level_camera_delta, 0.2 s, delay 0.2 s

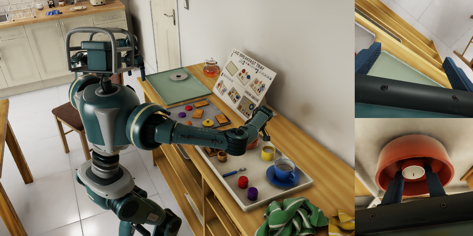R 278 942 1224, -25 90 34, -80 1 -61, 37. L -281 761 1623, 0 100 0, -73 0 69, 110. Base. Camera 976, -3 55 84, 100 6 0

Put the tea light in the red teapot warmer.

R500500499500500500515 L500500500 B500500500
